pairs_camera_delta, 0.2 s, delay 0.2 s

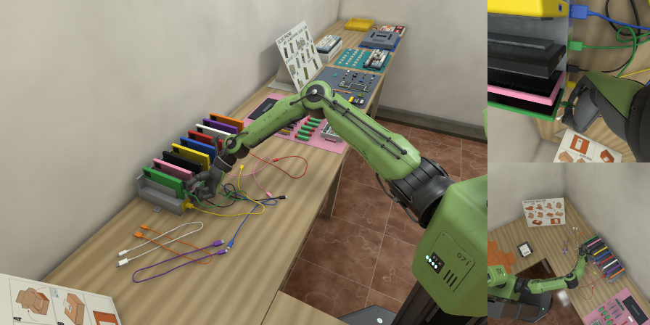R -184 101 993, -85 40 -35, 11 77 63, 1, tips 18 36 106, 18 59 108, 7 45 63, -10 43 55. Base. Camera 789, -2 -78 -63

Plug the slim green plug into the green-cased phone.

position x=-3 y=-3 z=+4 rotation rx=+0.3 ry=+0.9 rz=+0.0 grip=-1 thumb thumb_x=+1 thumb_y=+11 thumb_z=-6 index index_x=+2 index_y=-10 index_z=-5 middle middle_x=+0 middle_y=+0 middle_z=+0 ring ring_x=+0 ring_y=+1 ring_z=-1 | base forward=+0 left=+0 turn_left=+0.0
